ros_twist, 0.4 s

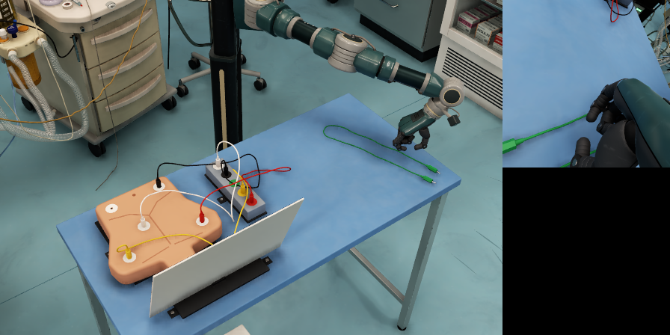R 580 -455 62, 7 -4 -100, -97 -22 -6, 11, tips 17 29 106, 18 66 108, 7 44 74, -10 40 66, -21 39 60. Base. Camera 369 -1923 1340, -14 71 -69, 98 18 -1

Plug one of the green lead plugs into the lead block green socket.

twist: {linear: {x: 0.106, y: -0.002, z: -0.036}, angular: {x: -0.35, y: -0.18, z: 0.88}}
gripper: {position: 0.011}
thumb: {thumb_x: 0.000, thumb_y: 0.000, thumb_z: 0.000}
index: {index_x: 0.000, index_y: 0.000, index_z: 0.000}
middle: {middle_x: 0.000, middle_y: 0.000, middle_z: 0.000}
ring: {ring_x: 0.000, ring_y: 0.000, ring_z: 0.000}
little: {little_x: 0.000, little_y: 0.000, little_z: 0.000}
cmd_vel: {linear: {x: 0.000, y: 0.000}, angular: {z: 0.000}}
